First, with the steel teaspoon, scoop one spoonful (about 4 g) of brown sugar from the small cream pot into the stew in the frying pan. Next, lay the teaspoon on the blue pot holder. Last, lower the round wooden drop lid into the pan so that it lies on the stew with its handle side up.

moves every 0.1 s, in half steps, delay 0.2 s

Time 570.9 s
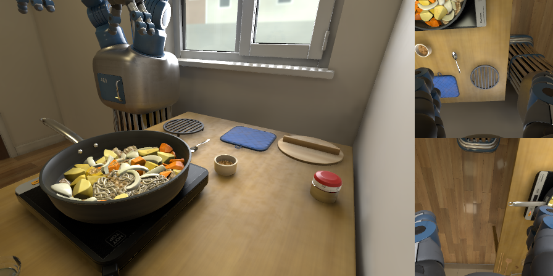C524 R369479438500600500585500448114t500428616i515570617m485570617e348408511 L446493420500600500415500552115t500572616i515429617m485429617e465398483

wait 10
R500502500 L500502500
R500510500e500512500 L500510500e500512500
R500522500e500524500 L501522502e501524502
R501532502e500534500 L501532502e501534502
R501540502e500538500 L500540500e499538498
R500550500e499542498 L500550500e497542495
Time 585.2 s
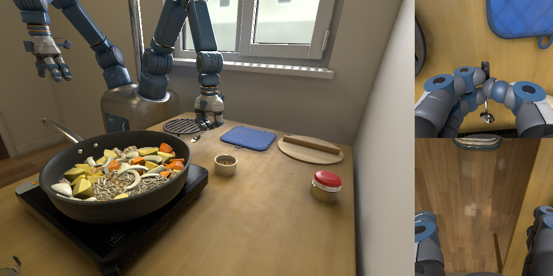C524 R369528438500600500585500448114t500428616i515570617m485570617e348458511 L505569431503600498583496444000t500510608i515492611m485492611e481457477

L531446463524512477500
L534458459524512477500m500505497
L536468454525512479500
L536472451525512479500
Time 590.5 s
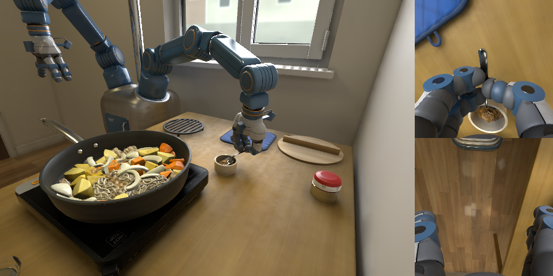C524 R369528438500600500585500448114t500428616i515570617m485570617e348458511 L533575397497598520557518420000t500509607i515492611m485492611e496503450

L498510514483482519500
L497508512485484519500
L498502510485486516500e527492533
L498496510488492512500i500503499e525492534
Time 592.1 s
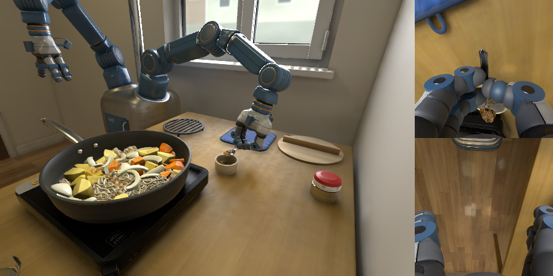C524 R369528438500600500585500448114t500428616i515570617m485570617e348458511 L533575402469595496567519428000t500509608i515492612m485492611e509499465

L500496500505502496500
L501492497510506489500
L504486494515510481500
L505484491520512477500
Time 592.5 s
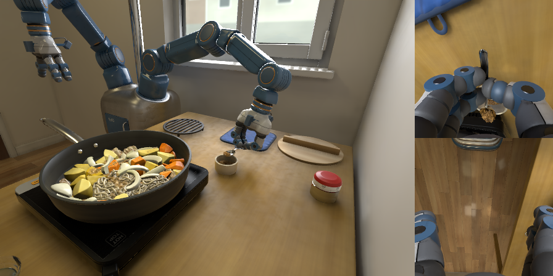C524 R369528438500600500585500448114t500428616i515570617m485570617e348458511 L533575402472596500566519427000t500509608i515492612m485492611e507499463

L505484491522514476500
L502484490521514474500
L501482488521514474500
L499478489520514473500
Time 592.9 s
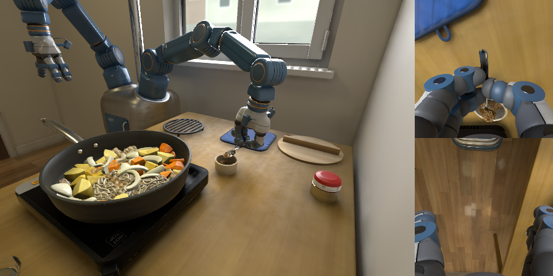C524 R369528438500600500585500448114t500428616i515570617m485570617e348458511 L534571400491598517562519424000t500509608i515492612m485492611e501500456

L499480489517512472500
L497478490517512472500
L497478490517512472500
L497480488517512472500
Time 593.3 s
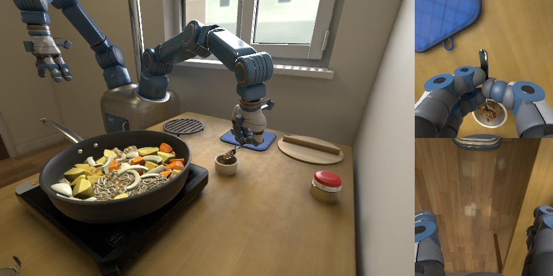C524 R369528438500600500585500448114t500428616i515570617m485570617e348458511 L534567397513594530558517421000t500509608i515492612m485492611e493500449

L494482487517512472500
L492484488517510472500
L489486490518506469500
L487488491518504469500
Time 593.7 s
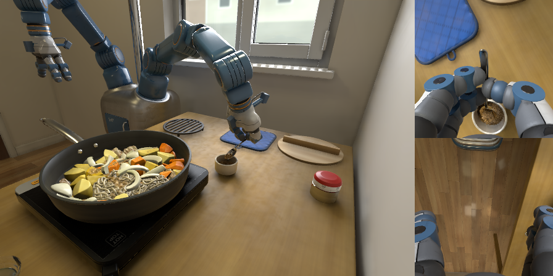C524 R369528438500600500585500448114t500428616i515570617m485570617e348458511 L533563395533586539555516418000t500509608i515492612m485492611e487500445

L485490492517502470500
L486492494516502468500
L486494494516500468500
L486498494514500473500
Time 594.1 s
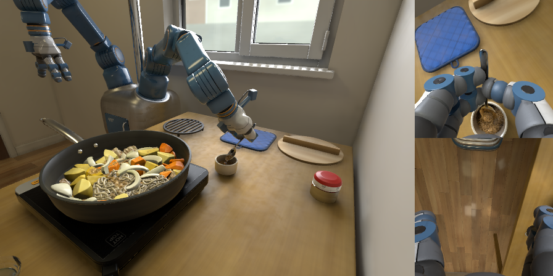C524 R369528438500600500585500448114t500428616i515570617m485570617e348458511 L529561393555568549557513419000t500509608i515492612m485492611e477505438

L488506494511500481500
L491512495506500488500
L495516498501500497500
L500516500496500506500
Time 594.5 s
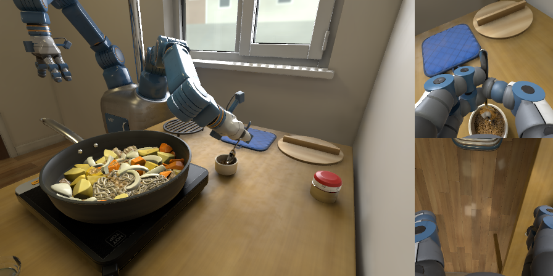C524 R369528438500600500585500448114t500428616i515570617m485570617e348458511 L527561392563556554559511420000t500509608i515492612m485492611e473511435

L506518504491500518500
L507518505487500524500
L507518505486500527500
L506516504486500527500
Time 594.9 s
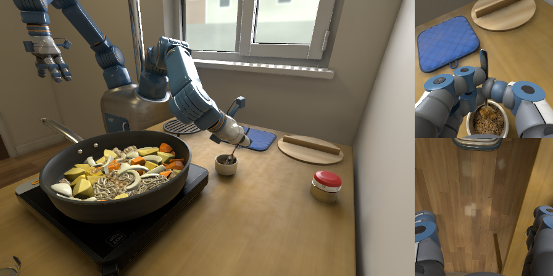C524 R369528438500600500585500448114t500428616i515570617m485570617e348458511 L527565392559562551558512419000t500509608i515492612m485492611e474512435

L506512504489500523500
L504508503493500517500
L503504501495500509500
hold
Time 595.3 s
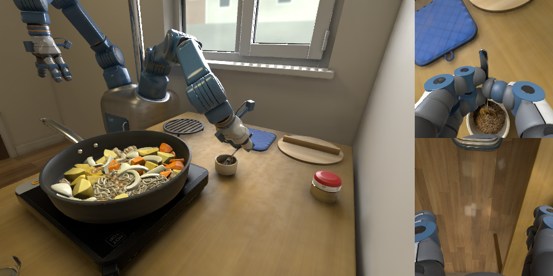C524 R369528438500600500585500448114t500428616i515570617m485570617e348458511 L528568392547576545555514418000t500509608i515492612m485492611e479507439

hold
hold
hold
L500502500496500506500
L500506500494500514500
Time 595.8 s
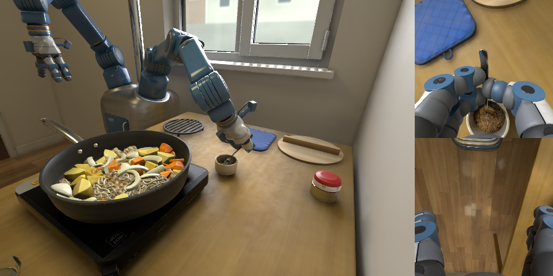C524 R369528438500600500585500448114t500428616i515570617m485570617e348458511 L529569392545578544555515418000t500509608i515492612m485492611e481506439

L501512502490500520500
L501516502488500526500
L501516502484496528500
L503514505484492528500
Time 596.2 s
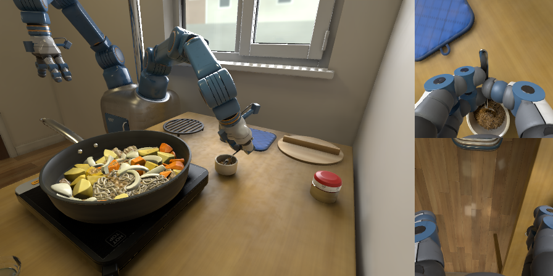C524 R369528438500600500585500448114t500428616i515570617m485570617e348458511 L529571393535585540553516417000t500509608i515492612m485492611e483505441

L504510509486490527500
L505506511485486525500
L504506513484484526500
L504506513483484524500
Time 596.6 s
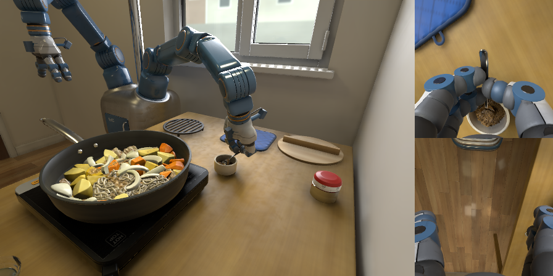C524 R369528438500600500585500448114t500428616i515570617m485570617e348458511 L529574394513595530556518419000t500509608i515493612m485492611e491504446

L503506512483484524500
L502506513483486524500
L502506513482486522500
L502506513482486522500
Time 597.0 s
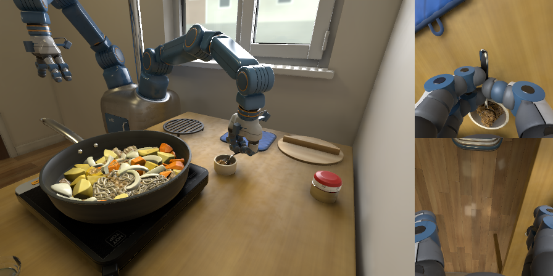C524 R369528438500600500585500448114t500428616i515570617m485570617e348458511 L530575396494598520561519423000t500509608i515493612m485492611e497503451

L501504511484486521500
L500500509485488519500
L499494507485492516500
L502488508488494512500
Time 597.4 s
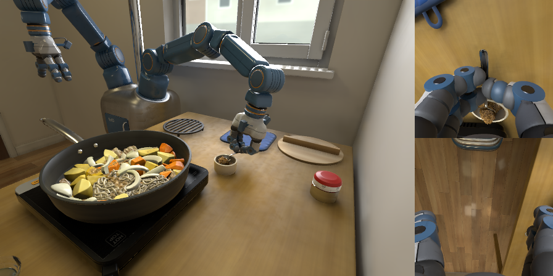C524 R369528438500600500585500448114t500428616i515570617m485570617e348458511 L530577399476597504566519428000t500509608i515493612m485492611e505500460

L503488505491496509500
L502492504494498505500
L501496502
hold
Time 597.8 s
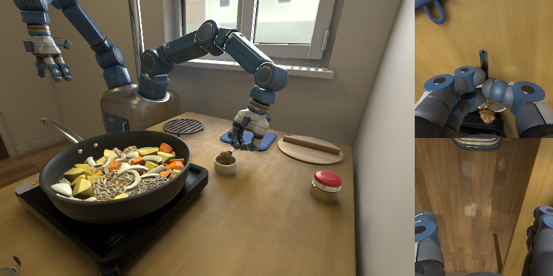C524 R369528438500600500585500448114t500428616i515570617m485570617e348458511 L530574400469595496567519428000t500509608i515493612m485492611e507498464

hold
hold
hold
L497492499
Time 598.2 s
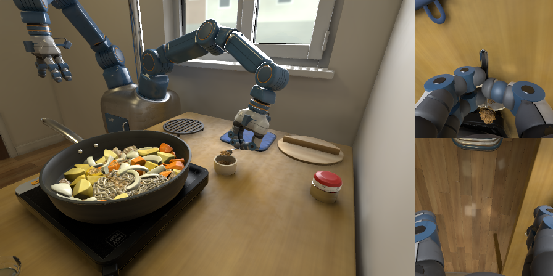C524 R369528438500600500585500448114t500428616i515570617m485570617e348458511 L531574400469595496567518428000t500509608i515493612m485492611e507498464

L492486497
L486478494
L480472492
L472460489500502500500
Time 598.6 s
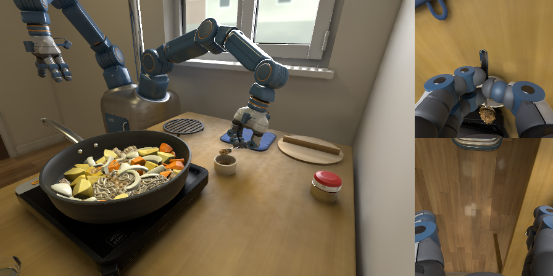C524 R369528438500600500585500448114t500428616i515570617m485570617e348458511 L530572400469595496567518428000t500509608i515493612m485492611e507497464

L467452487
L462444485
L458442482
L452446479503502501500
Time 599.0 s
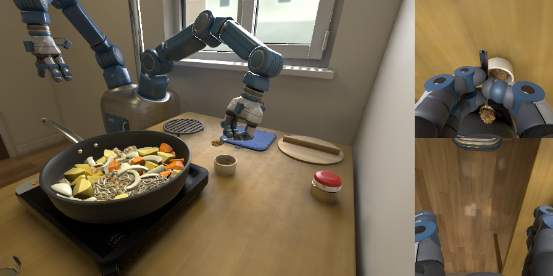C524 R369528438500600500585500448114t500428616i515570617m485570617e348458511 L523564397469595496567518428000t500509608i515493612m485492611e504491464

L447454477
L443462474
L436470473
L431478471500502500500
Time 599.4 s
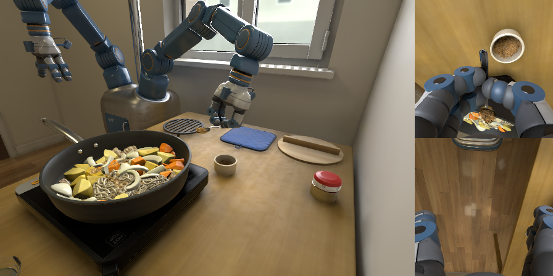C524 R369529438500600500585500448114t500428616i515570617m485570617e348458511 L511552391469595497566519427000t500509608i515493612m485492611e498483462

L425486469
L422492467
L422492467
L428492470500502496500e478498482
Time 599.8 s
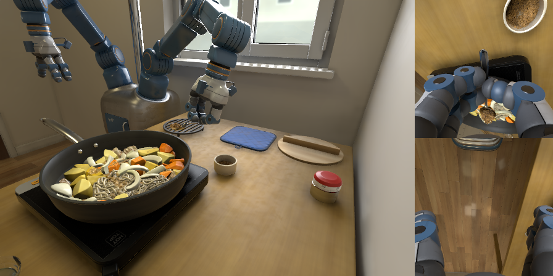C524 R369528438500600500585500448114t500428616i515570617m485570617e348458511 L495548385469595498565519427000t500509608i515493612m485492611e492480459

L434492474499502494500
L445492478499500489500
L456490481498500483500
L466488485498500477500
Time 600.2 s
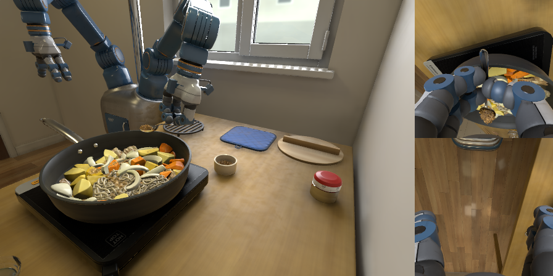C524 R369528438500600500585500448114t500428616i515570617m485570617e348458511 L480547379474597498566516426000t500509608i515493612m485492611e486479455

L476488492498500472500
L486488498498498468500
L491488500498498463500
L492488502497500461500
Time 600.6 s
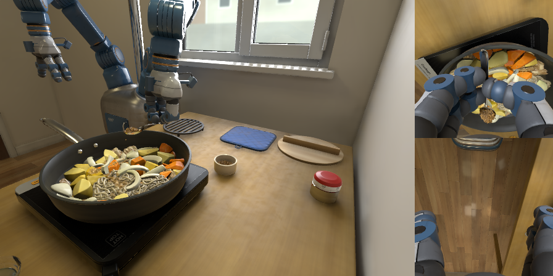C524 R369528438500600500585500448114t500428616i515570617m485570617e348458511 L475545377491600497568504426000t500509608i515493612m485492611e481476454

L490488503496500460500
L490488503496498460500
L487488502497498461500
L487490502497498461500
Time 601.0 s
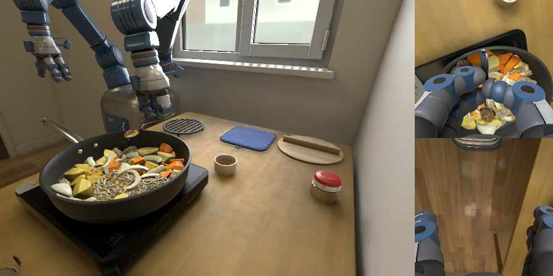C524 R369528438500600500585500448114t500428616i515570617m485570617e348458511 L473543377520598494566482427000t500509608i515493612m485492611e473471454

L486494502499500461500
L483494502499500461500
L481494502497498461500
L481496502497498461500
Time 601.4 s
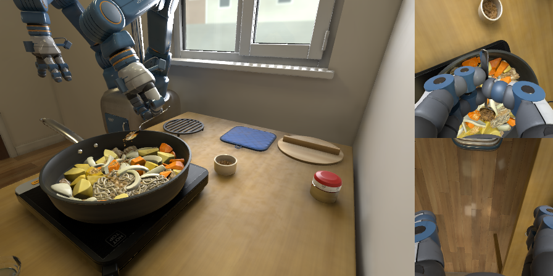C524 R369528438500600500585500448114t500428616i515570617m485570617e348458511 L469541377551586493557460428000t500509608i515493612m485492611e462470451

L481498502497500461500
L483500502498500463500
L484500503498498468500
L486500502499498474500
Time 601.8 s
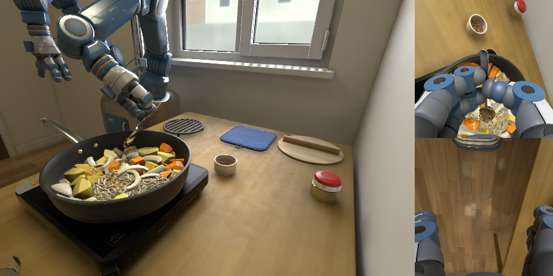C524 R369528438500600500585500448114t500428616i515570617m485570617e348458511 L465540377573568492544444430000t500509608i515493612m485492611e453472447

L489500501499500480500
L492500502499500485500
L496500502499500489500
hold
